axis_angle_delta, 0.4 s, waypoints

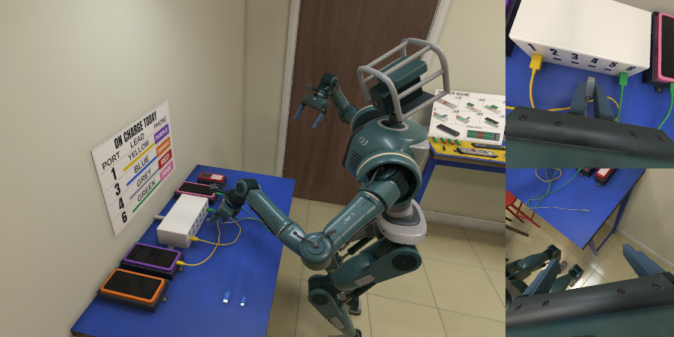R 338 -254 259, 37 44 -82, 77 -64 0, 110. L 601 268 49, 60 -2 -80, -2 -100 2, 15. Base. Camera 289 1053 782, 18 -83 -52, -97 -24 4

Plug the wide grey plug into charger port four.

right position: 0.0 0.0 0.0
left position: 1.0 0.1 -0.6; rotation: 0.04 -0.10 0.99 1.4; gripper: 0.0
base: 0.0 0.0 0.0
